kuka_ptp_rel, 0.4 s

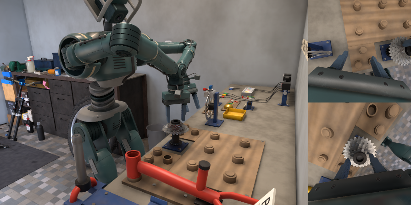R joints 103 14 -117 105 -82 64 132, 385 -17 125, -1 0 -100, -72 -69 1, 56. L joints 92 56 -115 135 -134 60 70, 392 160 122, 43 -18 -88, -38 -92 0, 69. Torso joints 436. Base. Camera 777 -834 469, -50 82 -28, 86 51 -3

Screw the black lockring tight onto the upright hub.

R: PTP_REL {A1 6.37, A2 9.63, A3 0.18, A4 6.78, A5 3.63, A6 2.56, A7 -4.49}
R: GRIP(73.0)
L: PTP_REL {A1 0.10, A2 0.05, A3 0.04, A4 0.02, A5 0.17, A6 0.00, A7 -0.09}
